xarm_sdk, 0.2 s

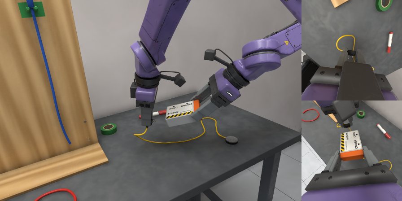R 505 118 158, 53 48 -70, 79 -58 20, 65. L 592 237 124, 24 -2 -97, 78 -59 20, 27. Camera 62 478 417, 83 -40 -38, -46 -88 -8
right.set_servo_cartesian([504.7, 118.2, 157.7, 163.9, -43.4, 64.6])
right.set_gripper_position(586)
left.set_servo_cartesian([591.8, 237.3, 124.5, 168.3, -7.2, 54.7])
left.set_gripper_position(243)

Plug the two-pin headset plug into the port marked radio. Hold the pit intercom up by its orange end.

right.set_servo_cartesian([504.6, 118.2, 158.4, 163.8, -43.5, 64.6])
right.set_gripper_position(495)
left.set_servo_cartesian([587.3, 230.9, 126.8, 168.2, -8.7, 55.0])
left.set_gripper_position(0)
